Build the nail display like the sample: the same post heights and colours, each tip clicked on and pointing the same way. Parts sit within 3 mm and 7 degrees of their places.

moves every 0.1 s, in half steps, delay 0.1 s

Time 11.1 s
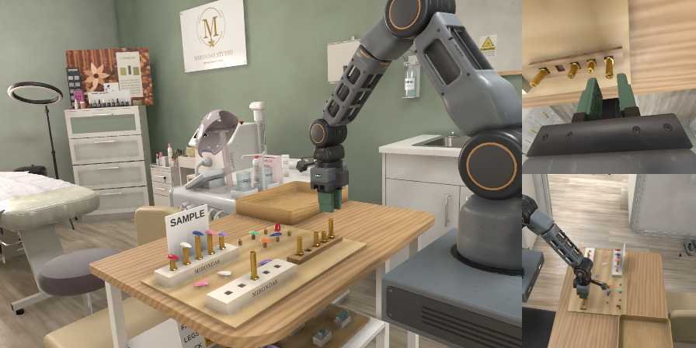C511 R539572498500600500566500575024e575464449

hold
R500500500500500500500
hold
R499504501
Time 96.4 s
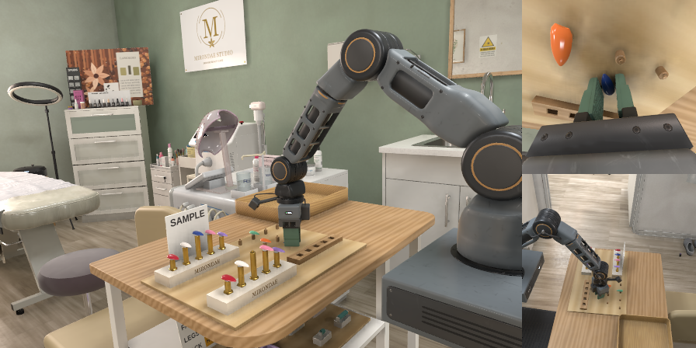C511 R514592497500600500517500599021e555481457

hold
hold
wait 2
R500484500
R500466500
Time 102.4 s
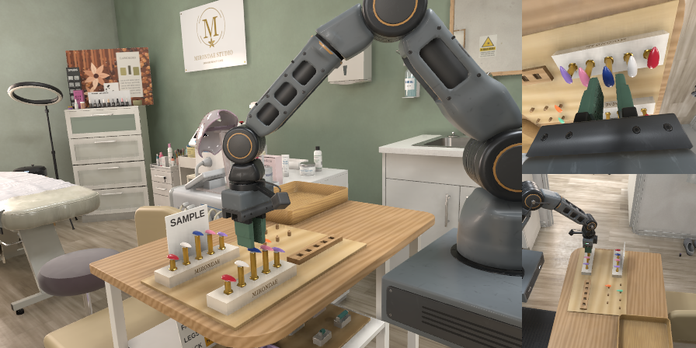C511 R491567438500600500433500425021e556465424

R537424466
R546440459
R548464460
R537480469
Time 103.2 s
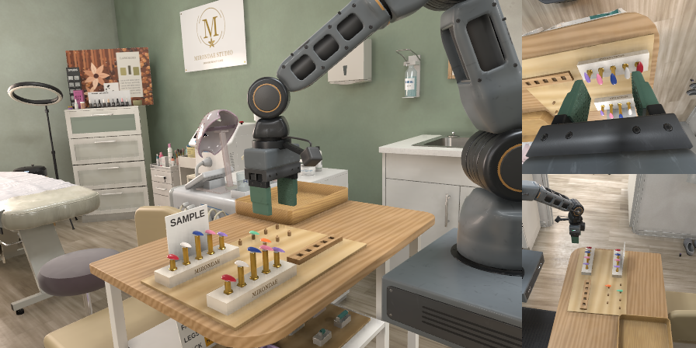C511 R503548426500600500433500425060e575455417

hold
hold
hold
hold
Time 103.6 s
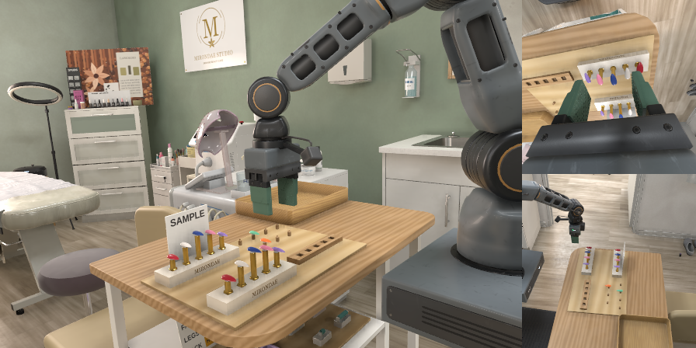C511 R503548426500600500433500425060e575455417

hold
hold
hold
hold
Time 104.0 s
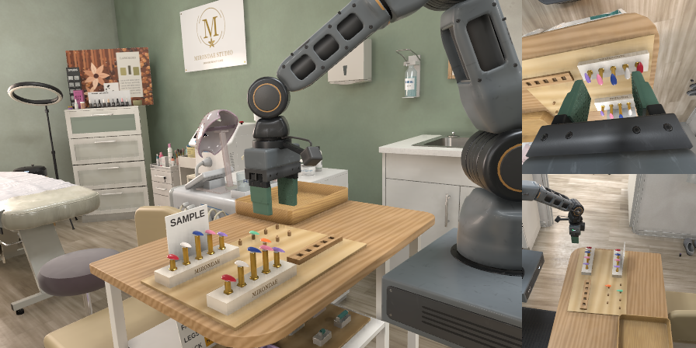C511 R503548426500600500433500425060e575455417

done
